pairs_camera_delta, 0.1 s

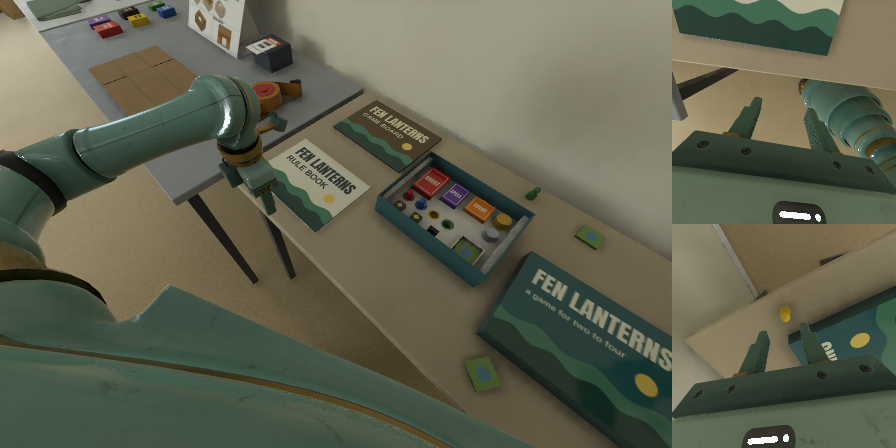R 679 240 405, 1 53 85, -85 45 -27, 43. L -155 -54 546, 0 53 85, 62 66 -42, 60. Base. Camera 564, 0 -53 -85

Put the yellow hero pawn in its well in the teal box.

R: position x=+0 y=+15 z=+19 | L: position x=+0 y=+0 z=+0
